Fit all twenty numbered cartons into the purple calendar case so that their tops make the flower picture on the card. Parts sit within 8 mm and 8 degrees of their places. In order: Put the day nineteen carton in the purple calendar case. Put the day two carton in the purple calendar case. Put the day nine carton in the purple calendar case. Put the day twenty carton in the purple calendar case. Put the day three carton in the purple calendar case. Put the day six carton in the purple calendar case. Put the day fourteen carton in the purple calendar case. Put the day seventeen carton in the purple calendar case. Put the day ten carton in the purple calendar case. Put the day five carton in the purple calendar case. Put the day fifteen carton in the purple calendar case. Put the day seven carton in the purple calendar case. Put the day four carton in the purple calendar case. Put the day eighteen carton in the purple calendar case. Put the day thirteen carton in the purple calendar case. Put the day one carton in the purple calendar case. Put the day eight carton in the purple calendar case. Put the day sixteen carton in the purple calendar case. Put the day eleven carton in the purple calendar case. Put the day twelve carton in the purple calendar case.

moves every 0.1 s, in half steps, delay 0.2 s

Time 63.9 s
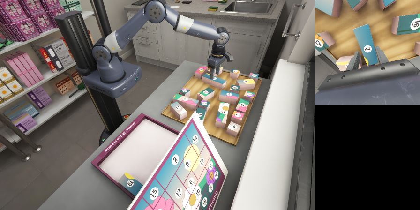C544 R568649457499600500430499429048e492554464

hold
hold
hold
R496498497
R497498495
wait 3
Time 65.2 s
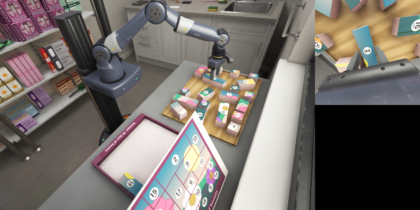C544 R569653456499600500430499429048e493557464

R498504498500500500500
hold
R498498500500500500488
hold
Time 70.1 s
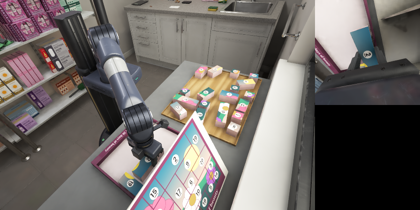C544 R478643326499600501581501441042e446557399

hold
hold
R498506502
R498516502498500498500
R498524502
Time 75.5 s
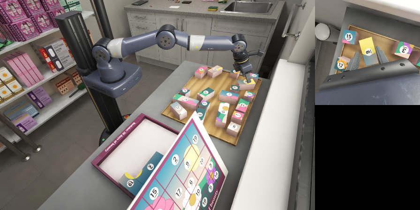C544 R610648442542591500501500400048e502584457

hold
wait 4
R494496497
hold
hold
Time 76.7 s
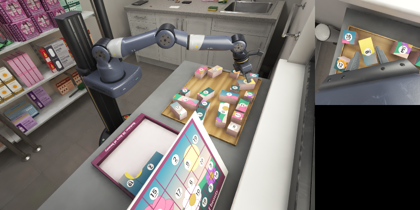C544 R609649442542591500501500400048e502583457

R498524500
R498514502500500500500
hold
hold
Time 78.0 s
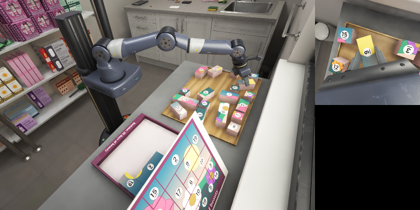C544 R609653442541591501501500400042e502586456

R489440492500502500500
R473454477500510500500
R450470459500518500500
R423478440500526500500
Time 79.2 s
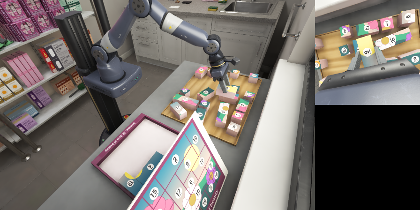C544 R565638407534591477443500418042e478540447

R396498418498550500500
R393498415498554502500
R395498415500554502500
R396498418500552500500
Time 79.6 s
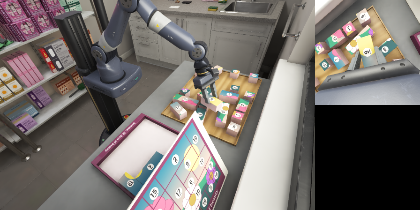C544 R543637389522591465416499446042e469534442

R396500418500552502500
R394500417500552502500
R396500418498552500500
R394500417498550500500
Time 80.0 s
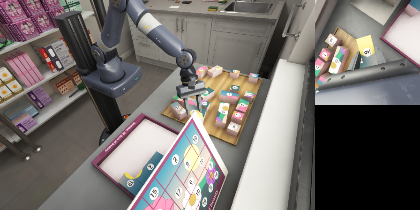C544 R520638371507591459402499482042e462533436

R396500420500548502500
R396500418500548502500
R398500418500546500500
R398502420500542500500
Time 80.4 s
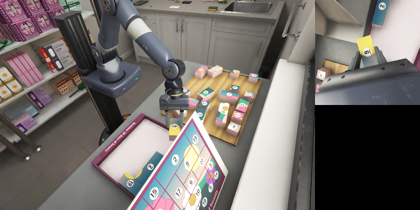C544 R498638354491591459402499519042e456534427

R398504420498540502500
R403504425498536502500
R407506427498534500500
R428506445500526500500
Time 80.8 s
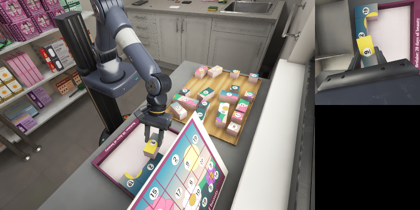C544 R476639336479591464412498548042e450538416

R451506463500516502500
R475502482
R491498494498502500500
hold
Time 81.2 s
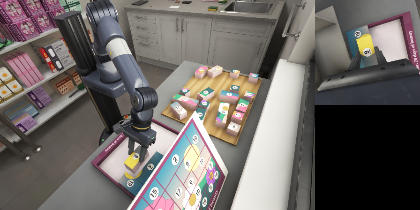C544 R464641327474591467419498559042e446542410

hold
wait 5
R501500504
hold
hold
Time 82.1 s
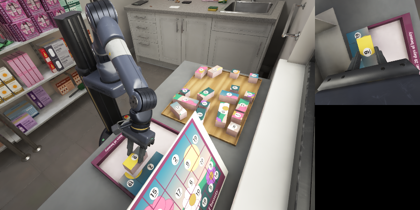C544 R465640327474591467420499559042e446542410

hold
R500506502
R502516502
R502524502
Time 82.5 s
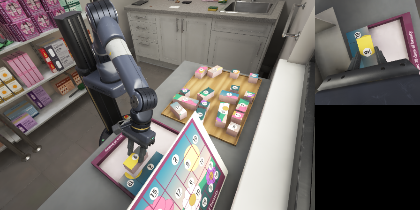C544 R465641328474591467420499559042e447542410

R500526500
R498528498500500498500
R499528494
R499522494
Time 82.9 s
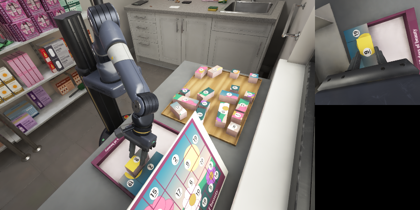C544 R465647327474591467419499559042e448545408

R500514498
R500508500
hold
R498498502
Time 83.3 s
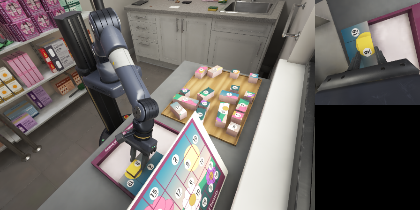C544 R465651326475591467420499559042e448548406

hold
hold
hold
R500498502500500500510
R500498502500500500506
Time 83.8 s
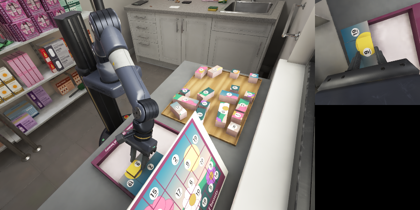C544 R465651326475591467420499559042e448548406

hold
hold
hold
hold
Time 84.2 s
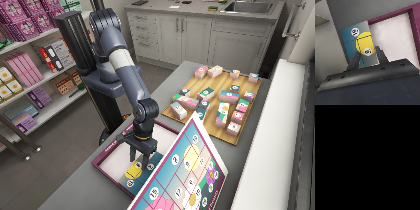C544 R465651326475591467420499559048e448548406

R506486513500498500500
R517474529500496500500
R539474557502490498500
R557482583505484497540
R568486599507480497540
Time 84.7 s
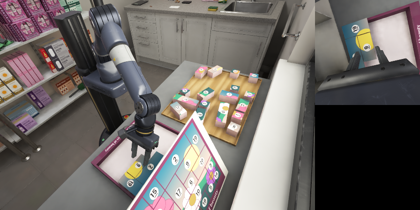C544 R472647335477591467416499555048e450543411

R571490605507480495540
R573494606509478495537
R571496605509476495500
R572498603509476497500
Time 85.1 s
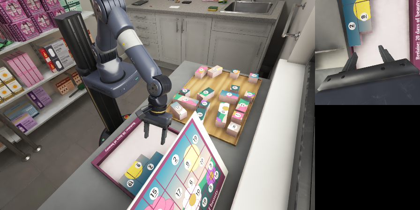C544 R486645355484593468409499542075e454535423

R575496608509474497500
R575498608511474498500
R573498606511474496500
R574498604511472498500
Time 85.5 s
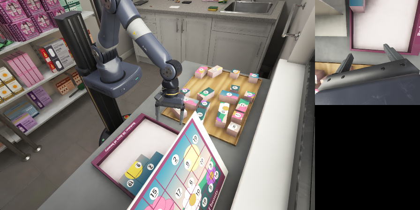C544 R502645377491595471403499524094e459531434

R572498603511472498500
R571500605511472498500
R573500606510472500500
R574500604512472500500
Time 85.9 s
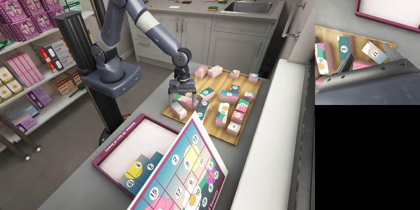C544 R518645400498597477400499503094e465530444

R574500604512472500500
R572500603510474500500
R573500606510472502500
R572500603510474502500
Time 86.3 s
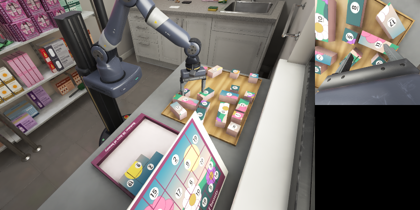C544 R537645426502599486402499480094e472533453

R572502603510474502500
R572502601510474502500
R572502601510476502500
R571502605508478501500
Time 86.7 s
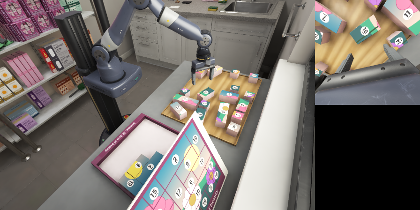C544 R551646445502600492407499463094e481540461

R570502603508478503500
R570504601508480503500
R565506594506482501500
R550506573506486501500
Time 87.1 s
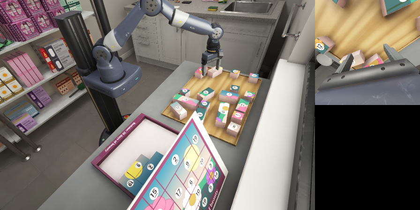C544 R569647471500600498415499447094e491552471

R532506550504490501500
R516502523
hold
hold
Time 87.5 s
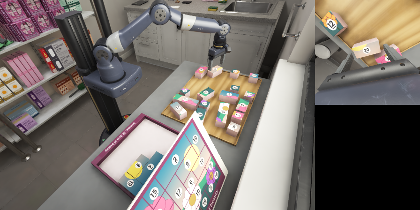C544 R576648480499600500418499442094e496562476

hold
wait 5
R496498499
R496498497
hold
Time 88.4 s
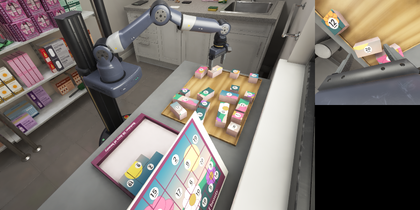C544 R576648480499600500418500442094e496561476

hold
hold
R496514501
R495528503
R496536501
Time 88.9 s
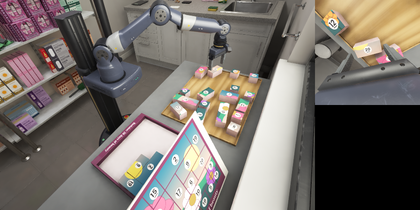C544 R576648479500600500418500442094e496562476

R498532500
R498518500500500500500
R496506499
hold
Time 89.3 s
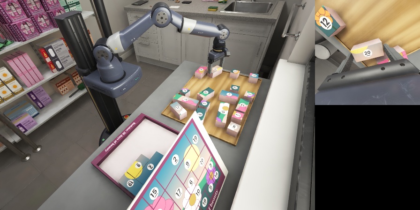C544 R576656480499600500418499442094e498565476

R498496500500500500486
hold
R498498500
hold
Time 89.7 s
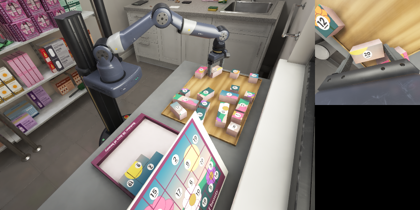C544 R576656480499600500418499442088e498565476

hold
hold
R496476499
R496452499500500500490
R495438495
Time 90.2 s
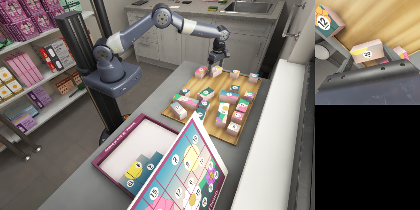C544 R576654480499600500418499442087e497564476

R490442488
R470456462500498500500
R446470436500496500500
R430480413500496500500
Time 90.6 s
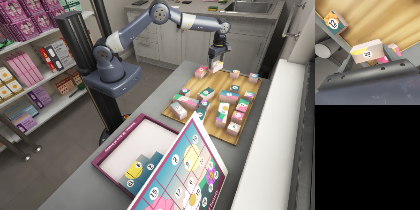C544 R573643476499600500419499442086e493556474

R421486403500496500500
R416490399500494500500
R416492399500494500500
R416494399500494502500
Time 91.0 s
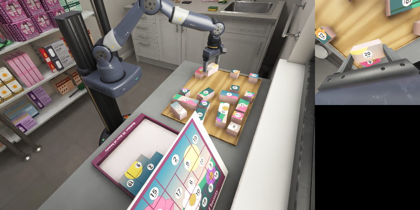C544 R557640457500600501421500439086e483541465

R418496399500494502500
R417496401498494500500
R416496399498494500500
R416498399500494502500
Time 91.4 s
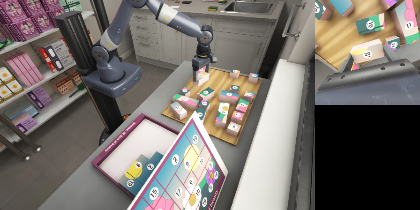C544 R541640437499600501423500436086e472533455

R418498399500494502500
R419498401500494500500
R418498399500494500500
R418498399498494502500
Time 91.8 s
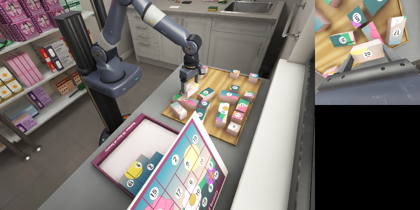C544 R521639413500600501427500432086e463529445

R418500399498492502500
R418500399500492500500
R418500399500494500500
R416500399498494500500
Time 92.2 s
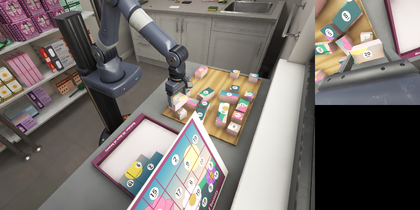C544 R506640394499600501430500428086e455528435

R419500401498494502500
R418500399500494502500
R418502399500494500500
R418502399500494500500
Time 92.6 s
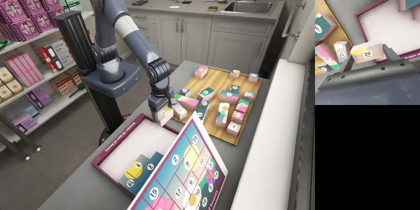C544 R488640372499600501434500425086e447530424

R418502399498494500500
R421502401498494500500
R417504401498494502500
R421506403500496502500
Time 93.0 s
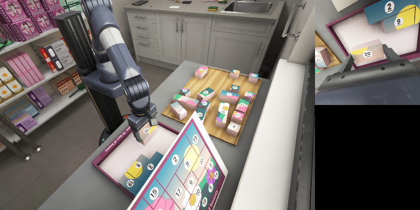C544 R470641350500600501438501422086e439537412

R426506408500496500500
R441506429
R459506453498498500500
R479502478
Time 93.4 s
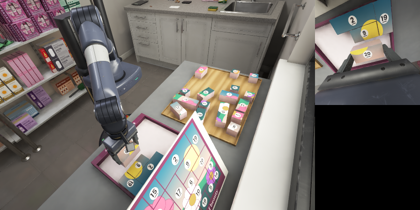C544 R452642328500600502441502420086e433547401

hold
R500498502
hold
hold
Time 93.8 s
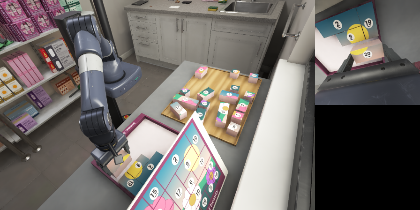C544 R450643325500600501441501419086e431549399

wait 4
R501498504
hold
hold
hold
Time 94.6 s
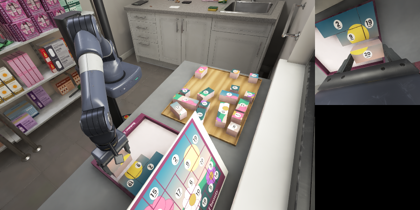C544 R450643325500600501441501419086e432549399

R500506502
R500516502
R500524502
R500528502
R502530500
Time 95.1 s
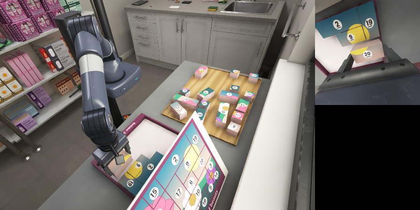C544 R450646325500600501441501419086e432550398

R502532498
R501532496
R499530494498500502500
R497518495
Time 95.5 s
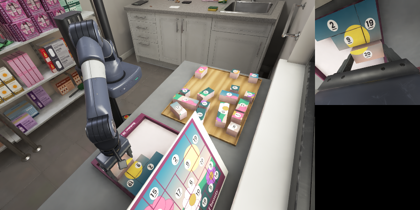C544 R451654325500600501441501419086e433554396

hold
hold
hold
R500500502500500500510
